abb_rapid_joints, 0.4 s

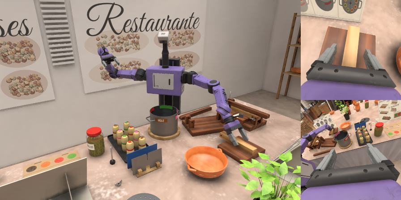R joints 147 95 81 108 107 91 -43, 417 -341 432, 56 72 -40, 75 -65 -11, 94. L joints 91 51 74 43 48 59 42, 688 651 68, 44 55 -71, 78 -63 0, 85. Torso joints 632. Base. Camera 1828 513 752, -87 -33 -37, -34 94 -3
T_ROB_R: MoveAbsJ [146.7,95.0,81.1,107.9,107.2,90.8,-42.6], vmax, fine, tool0;
T_ROB_R: g_MoveTo 94.0;
T_ROB_L: MoveAbsJ [91.3,51.1,74.4,42.6,48.5,59.2,41.7], vmax, fine, tool0;
T_ROB_L: g_MoveTo 84.7;
Set_torso [632.5];
Set_base [0.0,0.0,0.0];

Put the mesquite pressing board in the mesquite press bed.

T_ROB_L: MoveAbsJ [90.8,50.7,74.5,41.8,48.8,58.8,41.6], vmax, fine, tool0;
T_ROB_L: g_MoveTo 44.7;
Set_base [-0.1,0.0,0.0];
